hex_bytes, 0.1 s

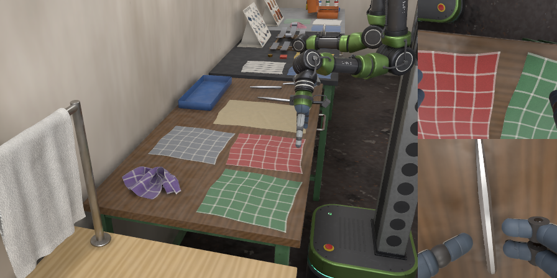R 465 707 1961, -17 98 5, -93 -18 32, 27, tips 0 -22 129, 12 21 130, -12 21 130. L 292 602 1230, 0 100 0, -28 0 -96, 126, tips 0 75 145, 12 -74 147, -12 -74 147. Base. Camera 1585, -1 45 89, 100 3 0

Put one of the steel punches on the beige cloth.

7FA80081D8107FF800DE48007F480F800800800800800800800800800800800800000800800800800800800800800800800800800
